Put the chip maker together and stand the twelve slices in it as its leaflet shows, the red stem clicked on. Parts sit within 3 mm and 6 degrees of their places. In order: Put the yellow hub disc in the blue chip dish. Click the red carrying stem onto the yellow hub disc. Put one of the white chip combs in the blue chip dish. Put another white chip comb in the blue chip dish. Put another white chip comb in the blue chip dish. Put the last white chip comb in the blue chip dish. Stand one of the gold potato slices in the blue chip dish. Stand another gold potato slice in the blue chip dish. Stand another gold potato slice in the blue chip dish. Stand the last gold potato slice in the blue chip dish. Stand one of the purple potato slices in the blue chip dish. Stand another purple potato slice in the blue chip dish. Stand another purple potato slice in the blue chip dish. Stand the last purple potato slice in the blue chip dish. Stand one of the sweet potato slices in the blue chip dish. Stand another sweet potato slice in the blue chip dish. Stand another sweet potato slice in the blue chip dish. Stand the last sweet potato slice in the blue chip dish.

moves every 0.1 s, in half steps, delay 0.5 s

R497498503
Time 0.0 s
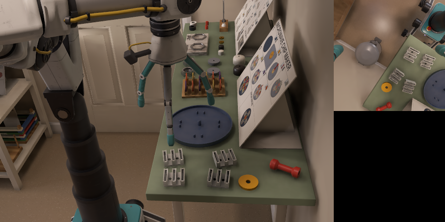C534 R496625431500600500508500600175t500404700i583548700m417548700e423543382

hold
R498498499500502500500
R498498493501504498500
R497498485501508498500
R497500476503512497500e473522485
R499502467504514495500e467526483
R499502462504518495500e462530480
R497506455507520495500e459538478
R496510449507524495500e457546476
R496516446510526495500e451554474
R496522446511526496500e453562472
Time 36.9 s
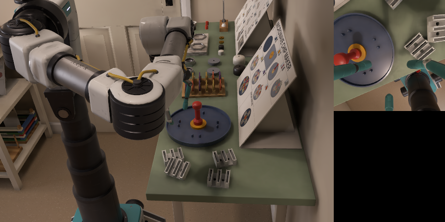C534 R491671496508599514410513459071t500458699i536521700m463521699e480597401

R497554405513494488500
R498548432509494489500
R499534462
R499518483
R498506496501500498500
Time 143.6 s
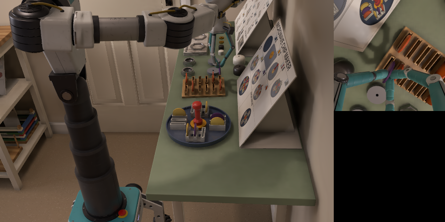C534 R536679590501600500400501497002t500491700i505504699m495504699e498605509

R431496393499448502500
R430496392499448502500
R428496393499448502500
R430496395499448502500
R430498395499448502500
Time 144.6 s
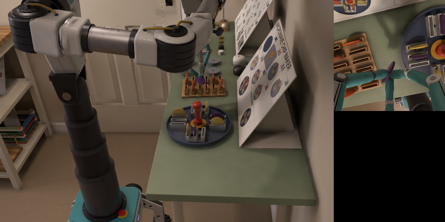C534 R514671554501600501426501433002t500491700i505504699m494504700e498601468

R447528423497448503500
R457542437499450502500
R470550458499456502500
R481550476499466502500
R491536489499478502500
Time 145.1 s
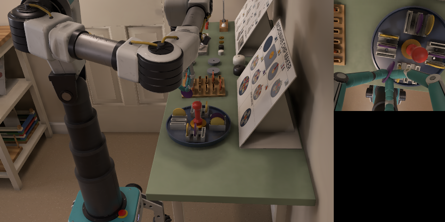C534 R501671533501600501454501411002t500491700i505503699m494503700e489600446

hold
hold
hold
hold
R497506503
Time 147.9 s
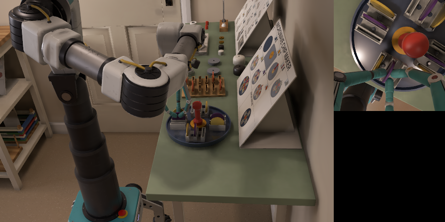C534 R494688522500600501486501401009t500487700i508505699m491505699e480608434

R497454503500508500500t500499500i501500500m499501500
R499432504500520500500
R499422510499532502500
R501428527499544502500
R504444548499548502500
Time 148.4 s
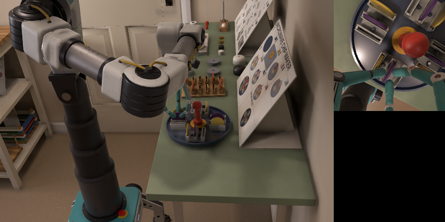C534 R494688522500600501486501401014t500486700i511507699m489507700e480608434

R508466567500550500500
R509482582498552499500
R510494593498552499500e546504582
R509502600500552500500e545504589
R511508604500552500500e541510593
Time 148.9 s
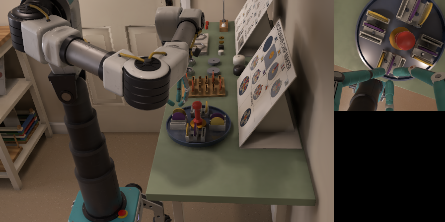C534 R494676524500600501468501405016t500485700i512507699m488508700e482604435

R512510605500552500500
R511512607500552500500
R511512607500550500500
R511512607500550500500
R511512607501550498500
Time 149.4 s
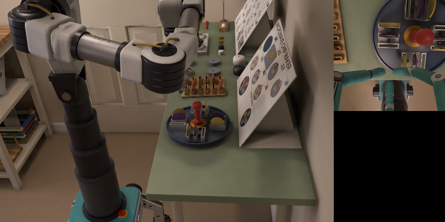C534 R497673540500600500437500422016t500485700i512507699m488508700e491603450

R511512607501552498500
R511512607501552498500
R511512607501552498500
R511512607501550498500
R510516601501550498500
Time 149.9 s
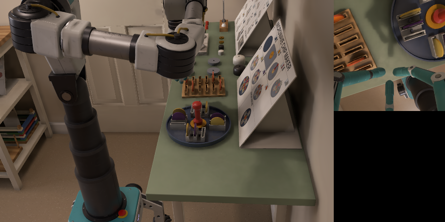C534 R499676561499600500414499448016t500485700i512507699m488508700e497606470

R510520593500548500500
R507524572500542500500
R504526548498534499500
R501520527500522497500
hold
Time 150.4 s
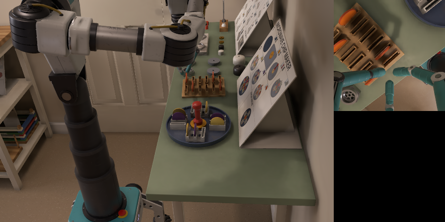C534 R502678581499600500402499481016t500485700i512507699m488508700e499609490

hold
hold
hold
hold
hold
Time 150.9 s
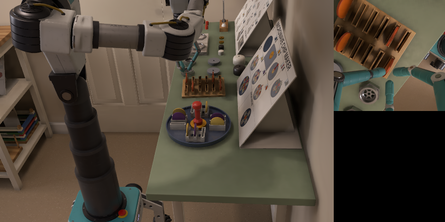C534 R503683593499600500400499506016t500485700i512507699m488508700e497612504

hold
R498498499
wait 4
R497516503
R496532502
R496540502
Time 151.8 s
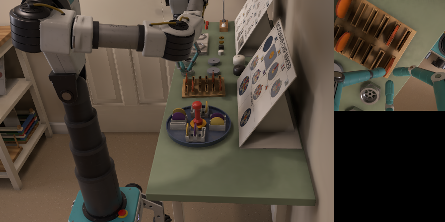C534 R503683593500600500400500507016t500485700i512507699m488508700e497612504

R497534500
R499522502
hold
hold
Rt500504500i498499500m502498500
Rt500506500i496498500m504497500
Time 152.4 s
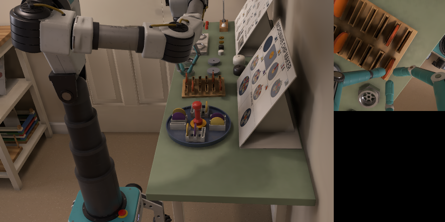C534 R503687593500600500400500507016t500485700i512507699m488508700e497614504

Rt500506500i496498500m504497500
Rt500506500i496498500m505498500
Rt500501500i496497500m501500500
Ri496497500
Rt500500499i495496499
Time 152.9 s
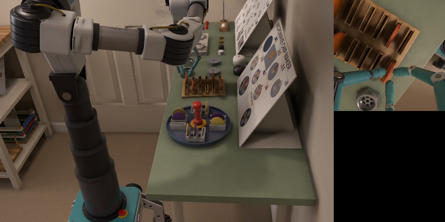C534 R503690593500600500400500507015t500486700i512507699m488507700e496615504

Rt500507498i497497498m505496498
R499494502t500510497i495496497m508494497
R499476502m507495497
R498456496t500507497i495494497
R500440476500502500500m505495498
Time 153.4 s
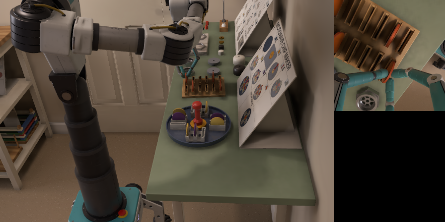C534 R503690593500600500400500507006t500490700i507505700m492506700e496615504

R500438448500504500500t500507498
R505452412
R505470383500506500500i495495498m506495498
R507482366
R508490359500506500500
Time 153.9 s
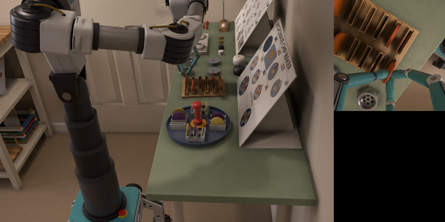C534 R503688593500600500400500507002t500492700i505505699m494505699e497614504

R506492358499506502500
R506494358499506502500
R507496361499506502500
R507498366
R505510390499504502500
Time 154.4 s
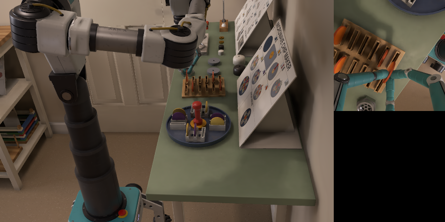C534 R504679576500600501400500510002t500492700i505505699m494505699e499610487

R503518420
R499520455
R500512482497502500500
hold
R499500502
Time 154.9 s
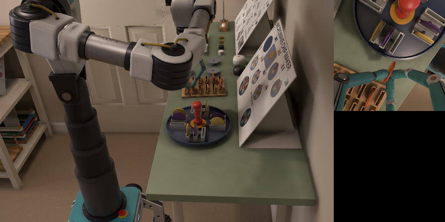C534 R506678548500600501401500513002t500492700i505505699m495505699e494609459

hold
hold
R499504502500502500500
R502510501
R502518501
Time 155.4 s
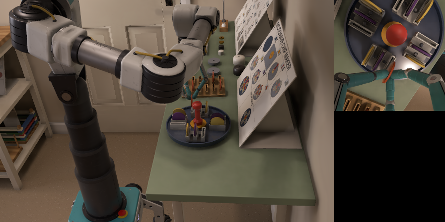C534 R507681537500600500401500515002t500492700i505505699m495505699e490610450

R499522502500502500500
R499528502
R497530503
R499522502
hold
hold
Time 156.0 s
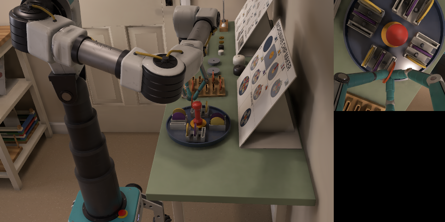C534 R507683537500600500401500516002t500492700i505505699m495505699e489611450

hold
hold
Rt500504499i497498499m503497499
Rt500499500i500500501m500500501
Ri501500500m499500500
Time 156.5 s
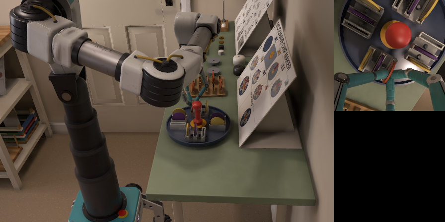C534 R507688537499600500401499516002t500492700i505505699m495505699e489613450

Rt500499500i502500500m499501500
Rt500498499i502501499m498501499
Rt500497500i503501500m497501500
Rt500496500i504502500m496501500
Rt500498500i503501500
Ri502500500m498500500
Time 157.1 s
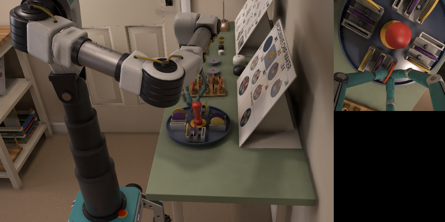C534 R507688537500600500401499516005t500490700i506505700m494506700e489613450

hold
R498488506
R498468509501500498500
R499456531504498498500t500499500i501500500m499500500
R501460569507494498500
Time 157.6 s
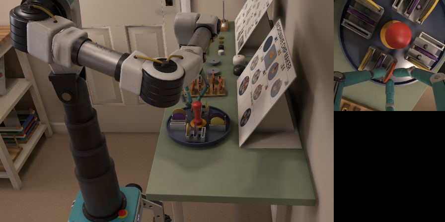C534 R507688537500600500401500516014t500486700i511507700m489507700e489613450

R502472605510492498500
R504484630511490499500
R503488640513490498500
R504492643514490496500
R502500626514492496500
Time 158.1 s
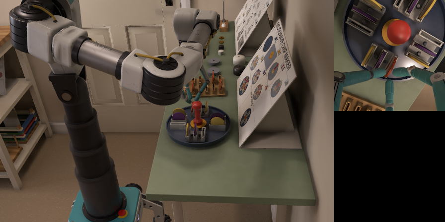C534 R507684539500600502401500516015t500486700i512507700m488507700e489612451

R500512601513494498500
R501518567510494498500
R498514536
hold
hold
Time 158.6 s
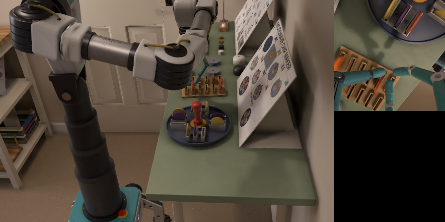C534 R508681565501600509400500509015t500485700i512507700m488507700e495613468

hold
hold
R499516502
R499532502
R499540502499502502500
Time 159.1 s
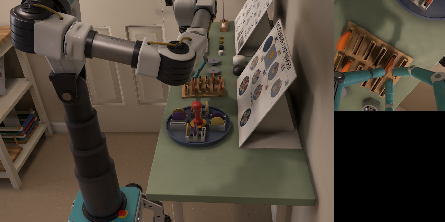C534 R509683576501599514400500506015t500485700i512507700m488507700e496616478

R499534502
R497522503
R497512503500500500500
hold
Rt500504500i497498500m503498500
Rt500506500i495497500m505497500
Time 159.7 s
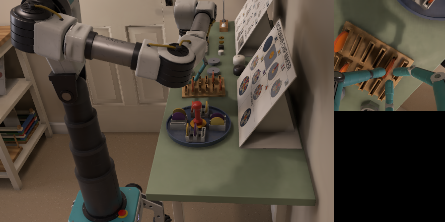C534 R508687576501599514400500506015t500485700i512507700m488507700e496618477

Rt500506500m505497500
Rt500506500i495497500m505497500
Rt500501499i495497499m501499499
Ri494496499
Rt500507497i495496497m507495497
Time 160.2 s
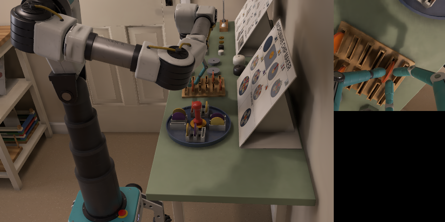C534 R508690576501599514400500507014t500487700i511506700m489506700e495619478

Rt500510497i496496497m509494497
R499494502
R499476502t500508498i495495498m506494498
R500454497
R507436474
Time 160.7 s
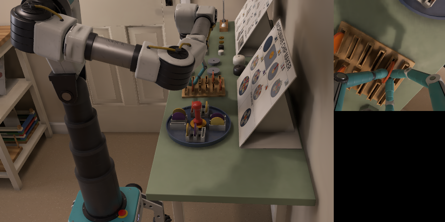C534 R508690576501599514400500507004t500490700i505504700m493505700e495619478

R514428446
R526428414500502500500
R533436391
R538446377500504500500
R540456371
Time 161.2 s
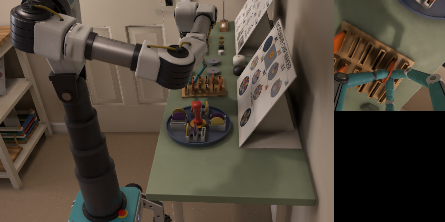C534 R509688576501599514400500507002t500492700i505504700m495504700e496618477

R541466366499504502500m505493497
R540474365499504502500
R529486362499506502500
R515496360500506500500i496494497
R495510361
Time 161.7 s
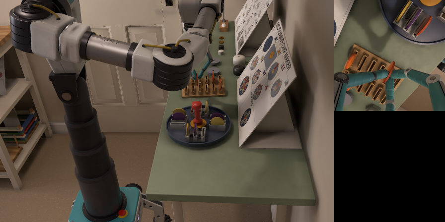C534 R514675560501599515400500508002t500492700i505504700m495504700e494611463

R477522364498504499500
R462534370497504500500
R455540377497504500500
R460544402499506502500
R468546430
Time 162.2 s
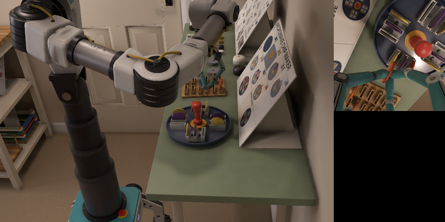C534 R521671533501599515401500511002t500491700i505504700m495504700e485608441

R480534462499504502500i497494498m504493497
hold
hold
hold
hold
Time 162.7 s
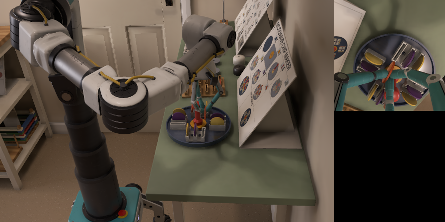C534 R516677507502599514401500514002t500491700i505504699m495504700e468609421

R499502502500500497500
R499506502
R499510502500502497500
R499512502500502497500
R499514502
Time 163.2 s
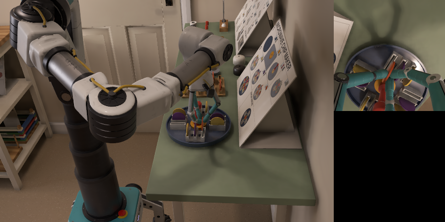C534 R514682502502599514401500516002t500491700i505503699m495503699e464610418

R497518503500500497500
R497524503
R497528503
R499522502
hold
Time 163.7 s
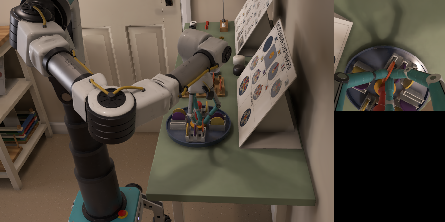C534 R514683501503599514401501517002t500491700i505503699m495503699e463611417

hold
hold
Rt500507498i498496499m503495499
Rt500502499i499499499m501498499
Rt500499500i501500500m499500500
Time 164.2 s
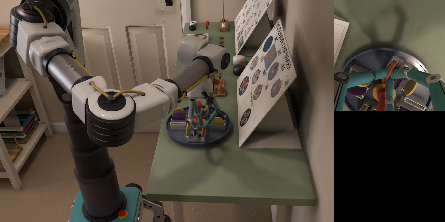C534 R514688501504599514401502517002t500491700i505503699m495503699e462613417

Rt500499500i501500500m499500500
Rt500499500i502501500m498501500
Rt500498500i503501500m498501500
Rt500496500i505502500m495503500
R497498503t500497499m496502500
Rt500499499
hold
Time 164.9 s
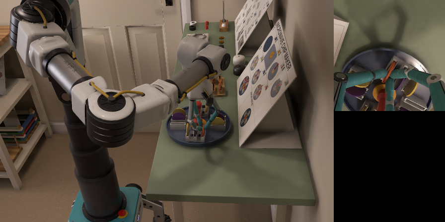C534 R514688501504599514401502517004t500489700i506504699m494504700e462613417

R497494503t500501500
R499476502
R502452507t500499500i501501500m499500500
R518436526t500499500
R535430551e551474536
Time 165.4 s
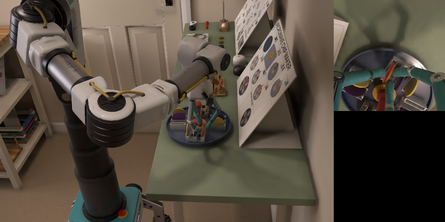C534 R514689501504599514401502517014t500486699i511506699m489507700e462613417

R556438580500498500500
R569450601
R570466615499496502500
R567476624499496502500
R555488632500494500500
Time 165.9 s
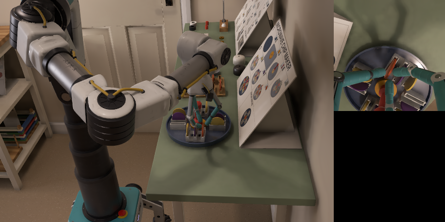C534 R514683502504599514401502517016t500485699i512507699m488507700e463611418

R544496636500494500500
R532506638500494500500
R523512639500494500500
R518518642501494498500
R512520642501494498500
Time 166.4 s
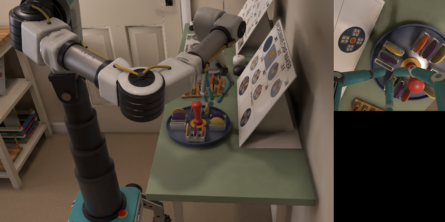C534 R527674521503599514401501515016t500485699i512507699m488507700e480609434

R509522640
R507526633
R505532610500496497500
R502534581501496498500
R499526547501496498500
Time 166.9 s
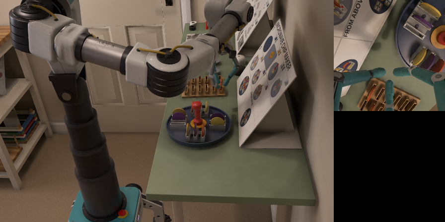C534 R534676547501599514401500511016t500485699i512507699m488507700e493610458

R499514523
hold
hold
hold
R499516502
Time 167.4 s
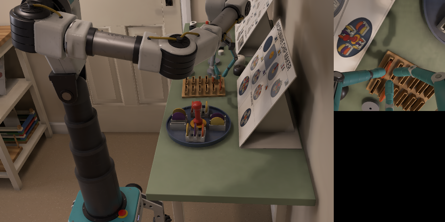C534 R535681571501599514400500508016t500485699i512507699m488507700e498612480

R499532502
R497540503
R497536503
R497524503
hold
